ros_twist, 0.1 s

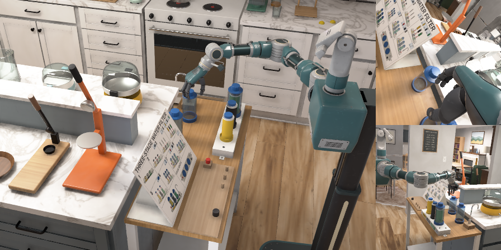R 599 -300 1093, -1 0 -100, 83 56 -1, 56, tips 15 11 124, 24 82 125, 6 82 125, -10 40 66, -21 39 60. Base. Camera 415 1377 2185, 10 -79 -60, -99 -14 2

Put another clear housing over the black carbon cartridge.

twist: {linear: {x: 0.187, y: 0.135, z: -0.018}, angular: {x: -0.02, y: -0.05, z: 1.26}}
gripper: {position: 0.056}
thumb: {thumb_x: 0.000, thumb_y: 0.000, thumb_z: 0.000}
index: {index_x: 0.000, index_y: 0.000, index_z: 0.000}
middle: {middle_x: 0.000, middle_y: 0.000, middle_z: 0.000}
ring: {ring_x: 0.000, ring_y: 0.000, ring_z: 0.000}
little: {little_x: 0.000, little_y: 0.000, little_z: 0.000}
cmd_vel: {linear: {x: 0.000, y: 0.000}, angular: {z: 0.00}}
